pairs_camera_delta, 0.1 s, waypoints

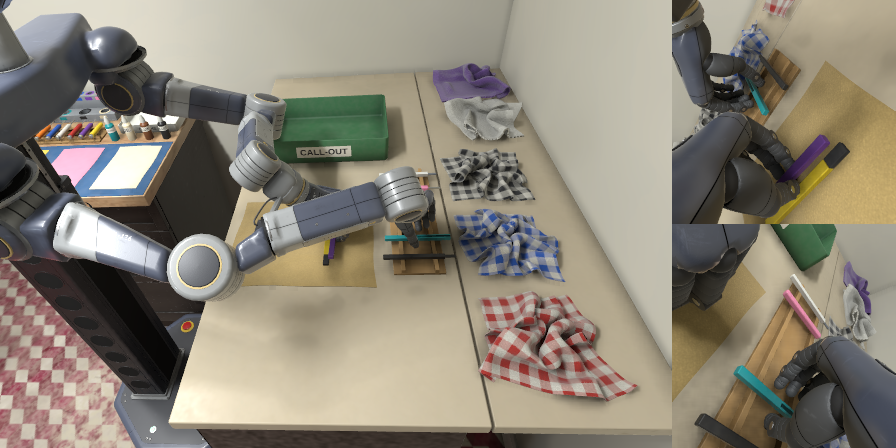R 157 21 840, 34 68 65, 4 -70 71, 26, tips 15 26 125, 21 68 126, 3 67 125, -13 68 122, -27 69 109. L -5 22 865, 11 49 87, -98 -6 16, 6, tips 15 -37 125, 21 -58 125, 4 -58 125, -13 -53 121, -28 -56 109. Base. Camera 641, -7 -72 -70

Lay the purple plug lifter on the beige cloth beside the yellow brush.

R: position x=+0 y=+4 z=+4 rotation rx=+0.1 ry=+0.2 rz=-0.3 grip=-1 thumb thumb_x=+0 thumb_y=+0 thumb_z=+0 ring ring_x=+0 ring_y=+1 ring_z=+0 little little_x=+0 little_y=+0 little_z=+0 | L: position x=+0 y=+1 z=+2 rotation rx=-0.3 ry=+0.2 rz=+0.2 grip=-6 thumb thumb_x=+0 thumb_y=-12 thumb_z=-4 index index_x=+0 index_y=+7 index_z=-3 middle middle_x=+1 middle_y=+6 middle_z=-3 ring ring_x=+0 ring_y=+0 ring_z=+0 little little_x=+0 little_y=+0 little_z=+0 | base forward=+0 left=+0 turn_left=+0.0
